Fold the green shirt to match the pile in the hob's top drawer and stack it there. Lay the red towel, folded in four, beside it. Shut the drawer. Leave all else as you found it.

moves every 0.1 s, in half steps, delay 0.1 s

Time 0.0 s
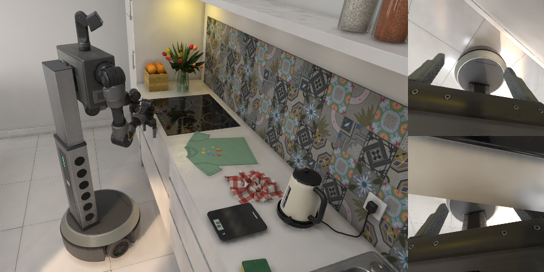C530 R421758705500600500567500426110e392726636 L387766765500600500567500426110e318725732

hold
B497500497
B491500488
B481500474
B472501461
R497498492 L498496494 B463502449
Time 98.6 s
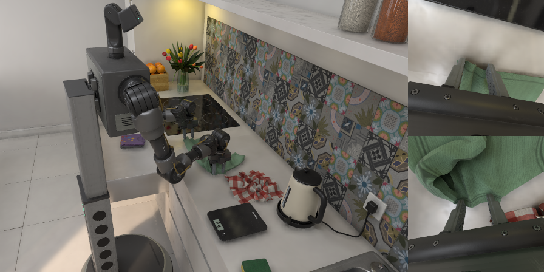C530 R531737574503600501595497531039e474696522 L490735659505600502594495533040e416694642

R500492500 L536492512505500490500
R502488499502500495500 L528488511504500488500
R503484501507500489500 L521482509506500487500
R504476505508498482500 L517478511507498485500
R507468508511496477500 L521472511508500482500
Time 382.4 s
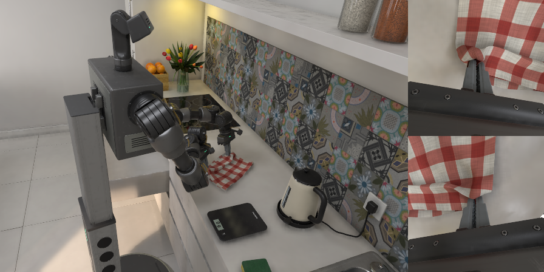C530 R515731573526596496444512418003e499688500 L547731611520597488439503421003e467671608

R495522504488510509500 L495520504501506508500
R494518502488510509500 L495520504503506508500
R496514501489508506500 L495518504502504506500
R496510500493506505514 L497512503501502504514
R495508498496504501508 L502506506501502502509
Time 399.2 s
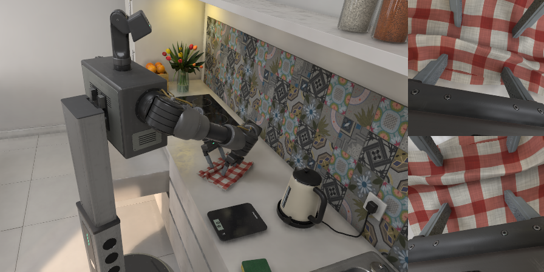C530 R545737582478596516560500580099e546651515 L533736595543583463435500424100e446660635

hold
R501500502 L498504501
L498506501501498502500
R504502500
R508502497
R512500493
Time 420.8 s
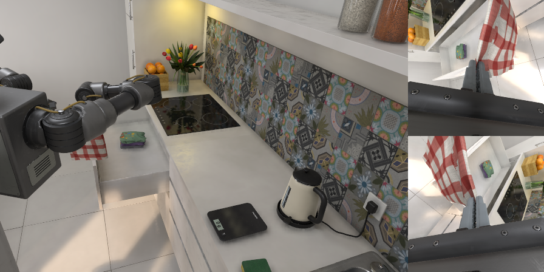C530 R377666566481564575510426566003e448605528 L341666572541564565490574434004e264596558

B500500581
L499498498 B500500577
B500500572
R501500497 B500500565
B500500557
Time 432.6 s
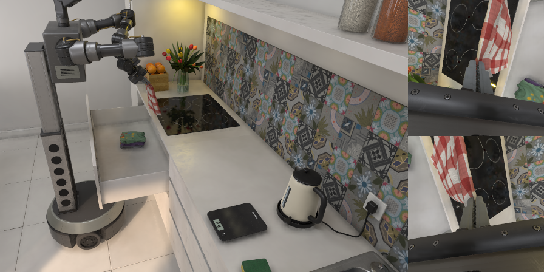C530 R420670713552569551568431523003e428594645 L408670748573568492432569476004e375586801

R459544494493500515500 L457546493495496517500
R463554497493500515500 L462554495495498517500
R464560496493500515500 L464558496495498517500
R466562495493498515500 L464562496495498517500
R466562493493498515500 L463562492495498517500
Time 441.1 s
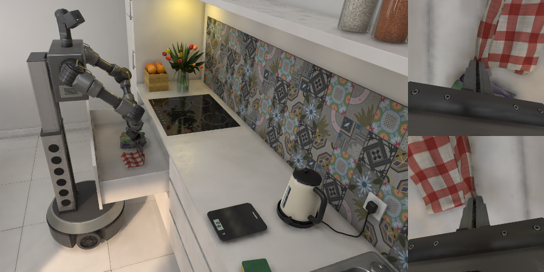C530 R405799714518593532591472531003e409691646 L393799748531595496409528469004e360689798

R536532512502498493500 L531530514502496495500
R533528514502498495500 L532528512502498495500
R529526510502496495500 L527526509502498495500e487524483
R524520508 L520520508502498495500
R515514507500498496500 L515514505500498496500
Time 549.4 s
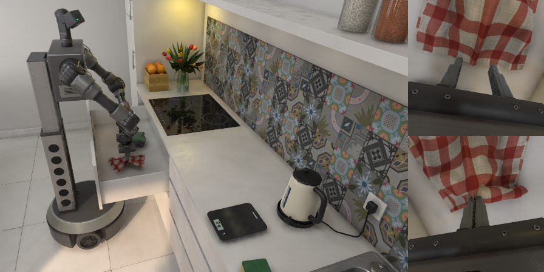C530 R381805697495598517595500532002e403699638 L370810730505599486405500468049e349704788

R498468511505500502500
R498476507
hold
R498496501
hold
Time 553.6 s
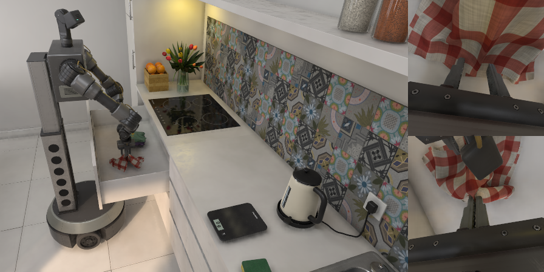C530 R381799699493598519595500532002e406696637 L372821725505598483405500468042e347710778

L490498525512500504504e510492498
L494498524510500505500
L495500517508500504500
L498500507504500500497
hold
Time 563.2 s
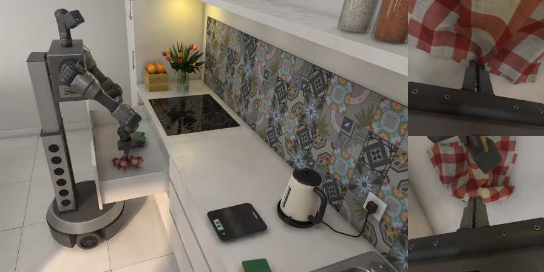C530 R381799699493598519595500532002e406696637 L372827729504600492407500464004e347711772

L498480505
L497462510
R500498500 L495454515500502500500
R500496500500498500500 L492450518
R501494497 L492450518
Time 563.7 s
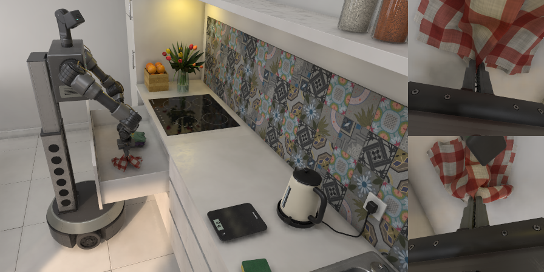C530 R381799699493598519595500533002e406696637 L371819731504600492406501465004e348709779

R503492497497498499500 L492450518e509476548
R503492497 L494452519e510474543
R503490497 L495452517
R503488497499498498500 L499450515500500500500
R506484498500498496500 L504450511501500497500
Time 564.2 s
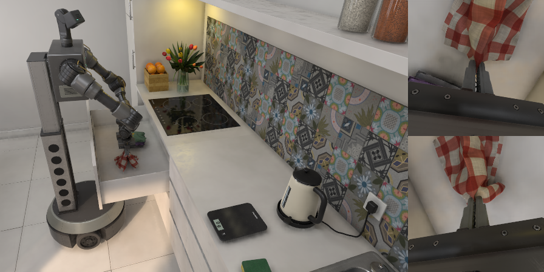C530 R382797698494598518594500534002e407694637 L369807736504600492406501465004e349703790

R509482501500498494500 L508450510502500495500
R515478501502500493500 L510450511502500495500
R517476505502498493500 L510450511502500493500
R518474504502498493500 L511452513502500493500
R515476505500500494500 L510458509502500495500
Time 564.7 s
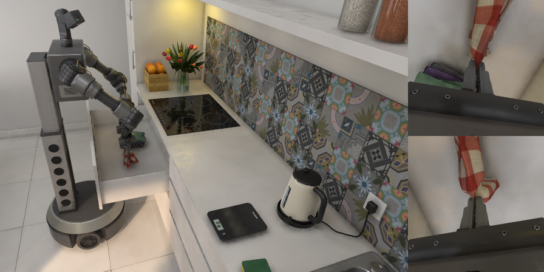C530 R385792699498598519593495535002e409692636 L372795738509599493407506465004e351698798

R514478503500500494500 L510466509503500497500e514480510
R511484502 L507476506501500497500
R507492502 L504488505
R503498501
hold
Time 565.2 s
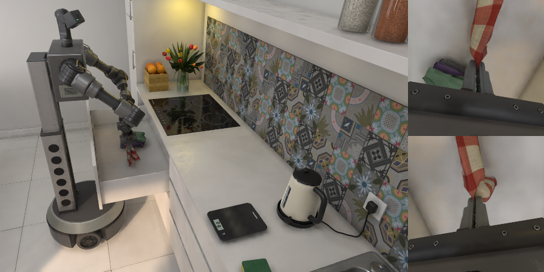C530 R387788699501598519593492535002e411689636 L373789740511599494407508465004e352694801

hold
hold
hold
hold
hold
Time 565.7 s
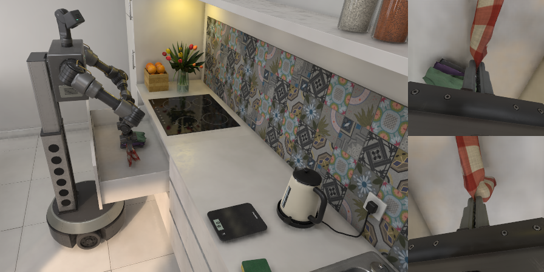C530 R387788699501598519593492535002e411689636 L373789740511599494407508465004e352694801

hold
hold
hold
hold
hold
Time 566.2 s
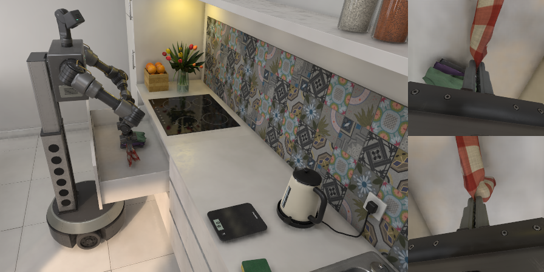C530 R387788699501598519593492535002e411689636 L373789740511599494407508465004e352694801

R514496503502500495500 L513498506502500495500
R528494507503500490500 L526496514503500490500
R547494511505500485500 L542494521505500485500
R556496513506500483500e508488499 L551494524506500483500
R563496515508500480500 L557496526508500480500
R563496515508500480500 L559496527508500480500
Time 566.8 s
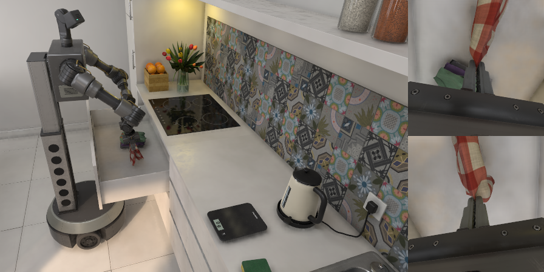C530 R395787701509597522592483535002e412688635 L380788743519598497408517465004e353693802

R559502516508500480500 L558500525508500480500
R559506516508500480500 L556504524508500480500e510490498
R554508514506500481500 L553508523508498482500
R551510511506500483500 L548508521506500483500
R540510509505500485500 L538510516506500487500
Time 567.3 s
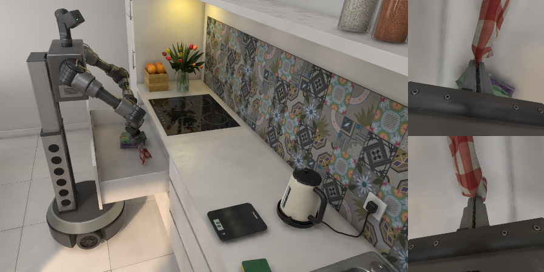C530 R409788706524593528588467534002e413687635 L394788749534594503412533467004e355691802

R529508504503502490500 L526508514505500490500
R515504501500502494500 L515504507
hold
R501502497499500498500
Re503496503
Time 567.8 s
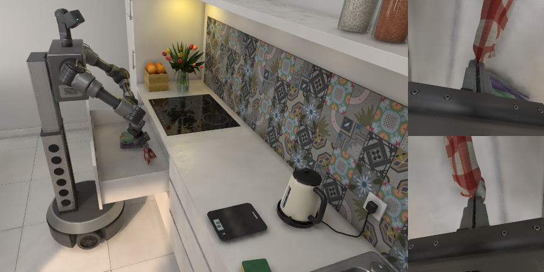C530 R416789708531590530586459532002e412688636 L401790751541591505414540468004e355691801

R499502496
hold
hold
hold
hold
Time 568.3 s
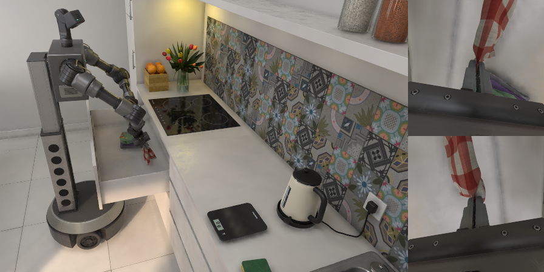C530 R416789708531590531585459532002e413687636 L401790751541591505414541468004e355691801

hold
hold
hold
hold
hold
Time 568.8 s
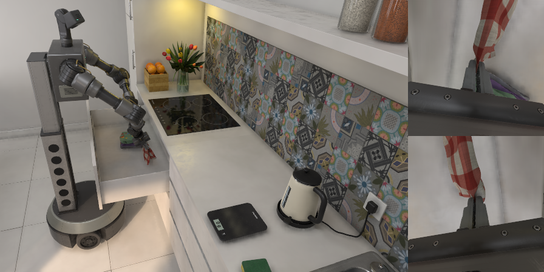C530 R416789708531590531585459532002e413687636 L401790751541591505414541468004e355691801

hold
hold
hold
L496498501
R494500496496500501500 L495486498499500503500
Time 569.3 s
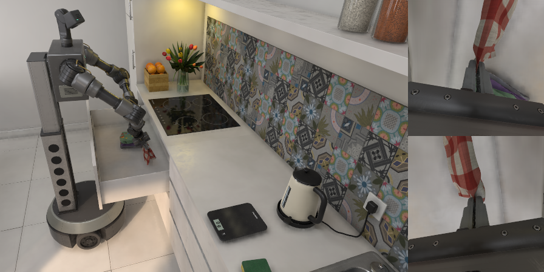C530 R415789708531590531585459532002e413687636 L401790751541591505414541468004e355691801

R487500494494502502500 L491468493497500503500
R480500492491504505500 L484446487496500506500
R473502491488504507500 L478432480496500508500e511478513
R471500491486504507500 L478424476496500508500
R474500493485504506500 L481424473496502506500
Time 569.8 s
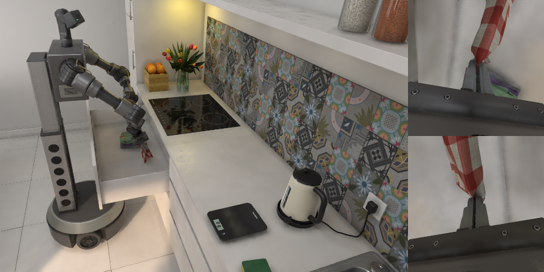C530 R412789706529593525587464533002e412688638 L397779748538593503413536467004e356688804

R478498493485504506500 L487430471
R481496494487504505500 L489436470496502500500
R485494495489502504500 L493450475
R492496495491502503500 L497462480
R497500497 L500478487500500500500
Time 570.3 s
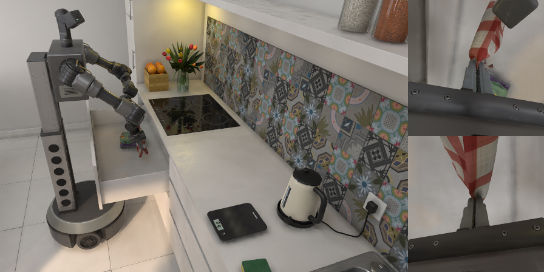C530 R407788706525596515590471534002e411689642 L395764741537593499412534467004e359684803

hold
hold
hold
hold
hold
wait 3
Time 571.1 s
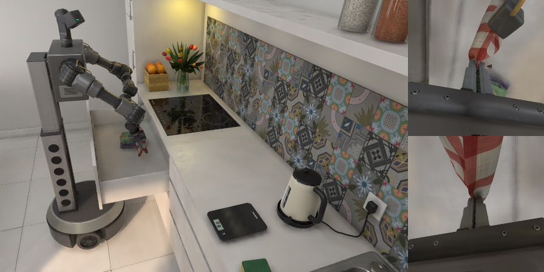C530 R406788706524596514590472534002e411689644 L395762740537593499412534467004e361684802

hold
R504502499499500498500 L501516508e496500506
R508504499500500496500 L502534516502500499500
R515504499502500493500 L503556526504498499500
R517506500503500490500 L505566532505498496500
R520504503503500490500 L508574533507498495500
R521504505503500490500 L511574530507498495500e483518500
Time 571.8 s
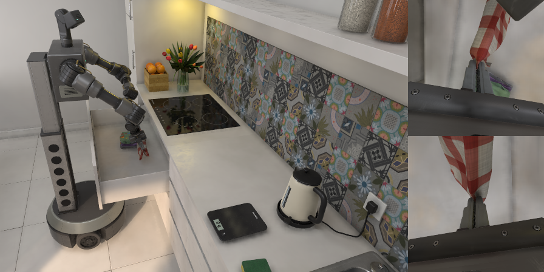C530 R409789705528595515589468533002e411690643 L396771744537593501413536467004e358686804

R523502504503500490500 L513570525505498496500e491514493
R521502505503500490500 L516562520502500495500
R517502505504500492500 L512550515503500497500
R512500504502500495500 L509536512503500497500
R509500501500500496500 L505520507
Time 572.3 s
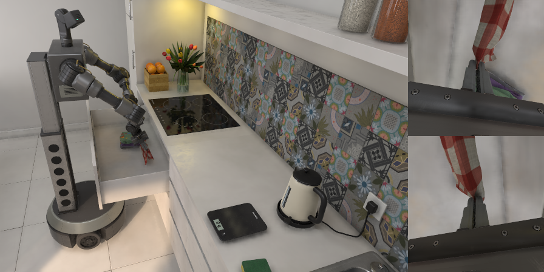C530 R413789707535592517586461533002e411689643 L399787750540591505414540467004e355690802

hold
L501502502
R499500498
hold
hold
hold
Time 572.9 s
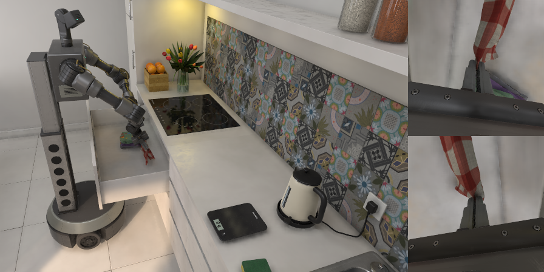C530 R414789707537591518585459533002e411689643 L400790750541591506414541468004e355691801

hold
R498500488501500502500 L496502489499500503500
R495500474500500504500 L495502474498500505500
R492498456498500507500e513488465 L490500457498500507500
R489498447499498509500 L489498447498500507500
R487500441500498511500 L486498444497500510500
R484502440500500511500 L486500444497500510500e512512457
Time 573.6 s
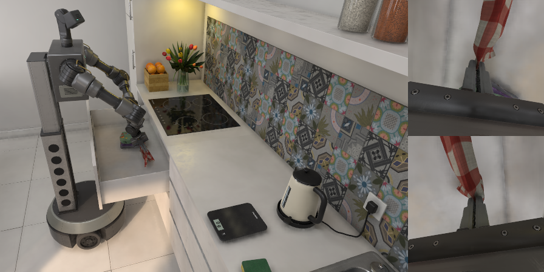C530 R413789700533593518587463533002e412688638 L398790743538593504413537467004e356694797

R483502438500500511500 L483502442497500510500e512512453
R483504438498500511500 L482504439497500510500
R483508436497500510500 L482508439497498510500
R483516438495500510500 L482516440497498510500
R485526461496500508500 L484526463497500510500
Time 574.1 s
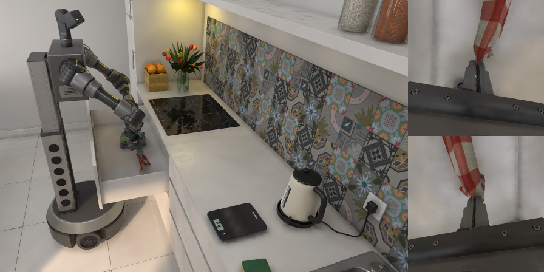C530 R409790686524596517590471534002e413685625 L394790729530595501410529466004e358697786

R490532489498500505500 L490532491
R491532521e492520535 L492532524
R491526544 L491528546
R490518559499500498500 L489518564501500497500
R489510564500500496500 L489510568500500496500
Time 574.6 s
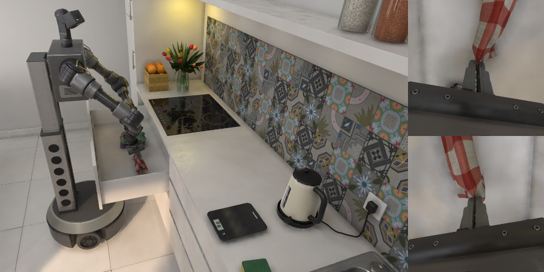C530 R406797684521597516591475534002e411689626 L392797727526597500409525466004e356700783

R492502565502500495500 L491502567502500495500e487486558
R495498562502500495500 L496500563502500495500e491482550
R504494552502500493500 L505496554502500493500
R513488542503500490500 L512490545504500492500
R517474530503500490500 L516474532504500492500
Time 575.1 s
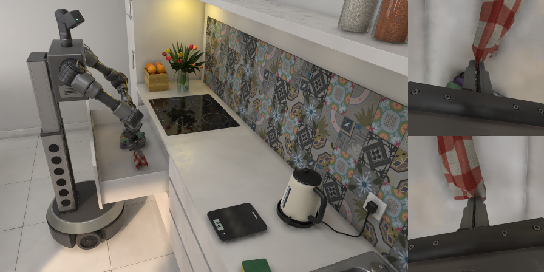C530 R405798699524596517590471534002e409693639 L390798742530595501410529466004e353697795

R517462522503500490500 L517462523504500492500
R514460514e517480505 L515458518504500492500
R512468508502500495500 L511468513
R508480505 L505482509503498497500
L503492503
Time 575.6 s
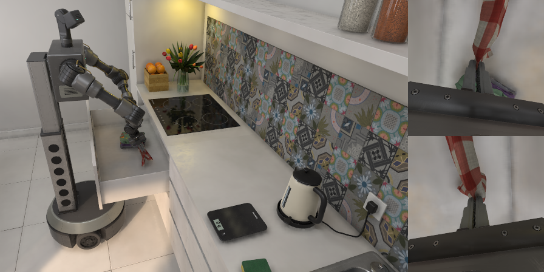C530 R409790705530593519588465533002e411690641 L394791748536593503412535467004e353693802

hold
L500500500500500500500
hold
hold
hold
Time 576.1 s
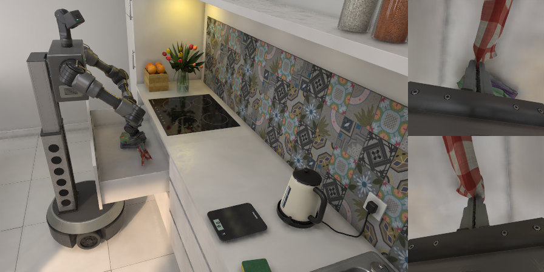C530 R409789705531593520587464533002e411689641 L394790748536593504413536467004e353693802

hold
hold
hold
hold
hold
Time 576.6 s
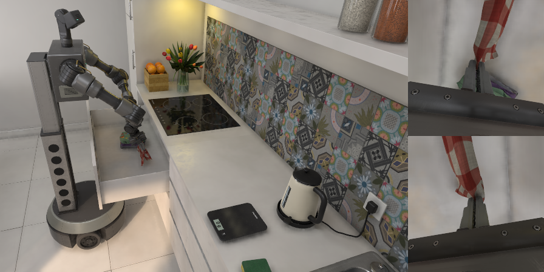C530 R409789705531593520587464533002e411689641 L394790748536593504413536467004e353693802

hold
hold
hold
hold
hold
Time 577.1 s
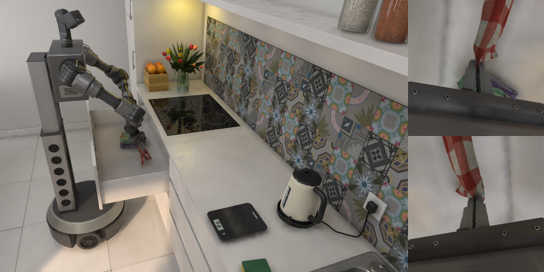C530 R409789705531593520587464533002e411689641 L394790748536593504413536467004e353693802

hold
hold
hold
hold
hold
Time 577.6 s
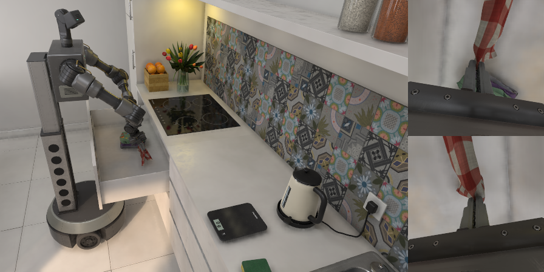C530 R409789705531593520587464533002e411689641 L394790748536593504413536467004e353693802

hold
R500500500495490498500
R500500500492478495500
R501500502488468492500
R498500501488464492500
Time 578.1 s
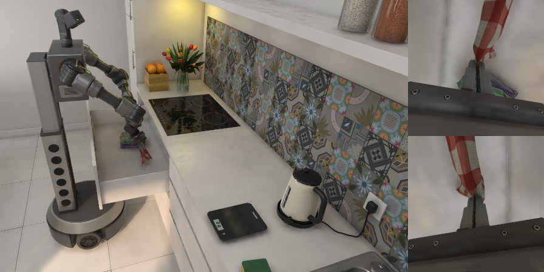C530 R409789705531593519584464540002e412688642 L394790748536593504413536467004e353693802

R499500503486462492500
R499500503486462492500e510478528
R499500503486462492500
R499498503486462492500
R499500503486462492500e503490514
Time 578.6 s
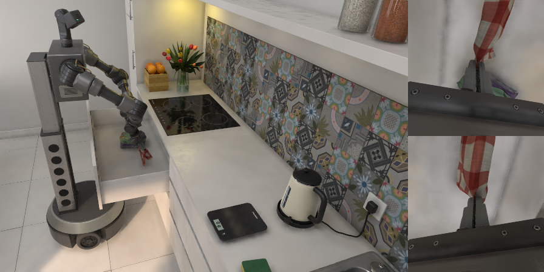C530 R409789706531593519565464567002e414684648 L394790749536593504413536467004e353693802

R499500503486462492500e500498504
R499500503486460492500e499504496
R498500501486462492500e499504496
R500498500488462492500
R498498501488462492500e501496504
